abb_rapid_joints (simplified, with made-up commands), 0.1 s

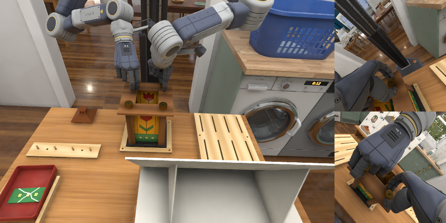R joints 50 35 -101 118 8 -82 47, 393 -52 187, 0 0 -100, 96 27 0, 29, tips 16 25 124, 24 69 125, 6 69 125, -10 42 60, -22 41 54. L joints 16 71 -93 69 105 -99 -120, 394 58 187, 0 0 -100, 100 9 0, 27, tips 16 -26 124, 24 -67 125, 6 -68 125, -10 -42 56, -22 -42 51. Torso joints 755. Base. Camera 973 46 577, -74 4 -67, 0 100 6
T_ROB_R: MoveAbsJ [50.2,34.6,-100.8,118.2,8.1,-82.1,47.0], v10, fine, tool0;
T_ROB_R: g_MoveTo 29.3;
T_ROB_R: Set_thumb [15.9,24.9,124.3];
T_ROB_R: Set_index [23.6,69.2,125.4];
T_ROB_R: Set_middle [6.3,69.3,125.1];
T_ROB_R: Set_ring [-9.6,41.6,60.0];
T_ROB_R: Set_little [-22.0,41.4,54.1];
T_ROB_L: MoveAbsJ [15.9,71.0,-92.9,68.6,104.7,-99.5,-119.9], v10, fine, tool0;
T_ROB_L: g_MoveTo 27.0;
T_ROB_L: Set_thumb [15.7,-25.7,123.7];
T_ROB_L: Set_index [23.8,-67.4,124.6];
T_ROB_L: Set_middle [6.2,-68.0,124.7];
T_ROB_L: Set_ring [-9.9,-41.6,56.1];
T_ROB_L: Set_little [-21.8,-41.6,50.6];
Set_torso [754.9];
Set_base [0.0,0.0,0.0];

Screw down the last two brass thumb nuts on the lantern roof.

T_ROB_R: MoveAbsJ [55.6,47.2,-102.8,116.2,32.6,-64.4,22.6], v600, fine, tool0;
T_ROB_R: g_MoveTo 31.5;
T_ROB_R: Set_thumb [14.8,22.9,124.3];
T_ROB_R: Set_index [23.7,68.8,125.4];
T_ROB_R: Set_middle [6.3,69.5,125.1];
T_ROB_R: Set_ring [-9.6,41.8,60.2];
T_ROB_R: Set_little [-22.0,40.3,54.8];
T_ROB_L: MoveAbsJ [25.6,68.0,-91.3,75.5,105.3,-89.2,-99.8], v400, fine, tool0;
T_ROB_L: g_MoveTo 29.3;
T_ROB_L: Set_thumb [15.8,-24.7,123.7];
T_ROB_L: Set_index [23.8,-68.9,125.1];
T_ROB_L: Set_middle [6.2,-68.5,124.7];
T_ROB_L: Set_ring [-9.9,-40.5,61.3];
T_ROB_L: Set_little [-21.8,-40.0,55.3];
Set_base [0.1,0.1,0.0];
